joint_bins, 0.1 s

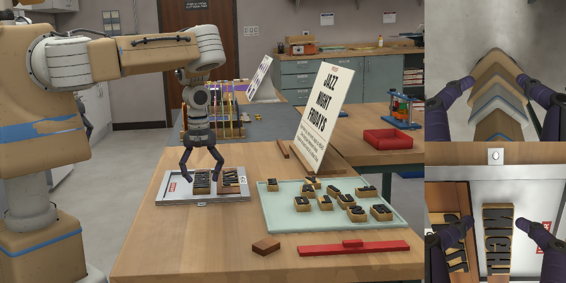R joints 95 18 -111 84 -71 5 25, 427 -188 52, 0 0 -100, -66 75 0, 55, tips 0 -37 146, 0 35 146. L joints 116 46 -122 132 -69 3 -53, 299 300 117, 0 1 -100, 71 -70 0, 56, tips 0 37 146, 0 -36 147. Torso joints 502. Base. Camera -396 -1092 467, 67 70 -25, 71 -70 -6

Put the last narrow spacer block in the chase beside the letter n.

133 143 123 145 131 126 158 112 128 128 128 128 128 128 127 128 128 128 129 127 128 113 128 128 128 128 128 128 129 128 128 128
